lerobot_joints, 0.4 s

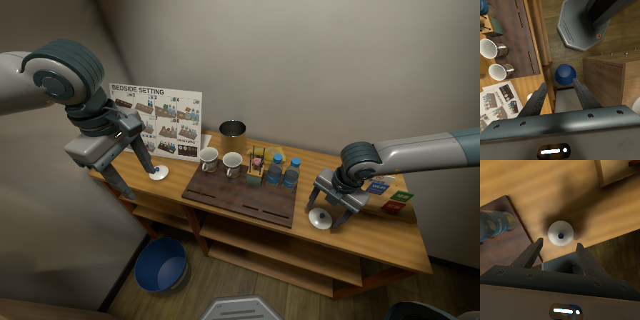R joints 97 60 -122 137 -108 70 129, 405 -299 70, 0 0 -100, -78 -63 0, 86. L joints 96 50 -79 136 104 -98 156, 421 217 277, 0 0 -100, -93 36 0, 68. Torso joints 730. Base. Camera 134 -6 653, 67 -5 -74, -7 -100 0
{"right_j1.pos": 97.0, "right_j2.pos": 60.4, "right_j3.pos": -122.4, "right_j4.pos": 136.5, "right_j5.pos": -107.6, "right_j6.pos": 69.6, "right_j7.pos": 129.5, "right_grip.pos": 67, "left_j1.pos": 95.8, "left_j2.pos": 50.0, "left_j3.pos": -78.6, "left_j4.pos": 135.6, "left_j5.pos": 103.9, "left_j6.pos": -98.2, "left_j7.pos": 155.8, "left_grip.pos": 53, "t1.pos": 729.7, "forward.pos": 0.0, "left.pos": 0.0, "turn_left.pos": 0.0}

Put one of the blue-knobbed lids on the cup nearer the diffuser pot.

{"right_j1.pos": 95.4, "right_j2.pos": 61.0, "right_j3.pos": -122.9, "right_j4.pos": 133.6, "right_j5.pos": -108.7, "right_j6.pos": 68.1, "right_j7.pos": 126.6, "right_grip.pos": 28, "left_j1.pos": 95.8, "left_j2.pos": 50.0, "left_j3.pos": -78.7, "left_j4.pos": 135.6, "left_j5.pos": 103.9, "left_j6.pos": -98.2, "left_j7.pos": 155.8, "left_grip.pos": 53, "t1.pos": 729.7, "forward.pos": -0.1, "left.pos": 0.1, "turn_left.pos": 0.0}
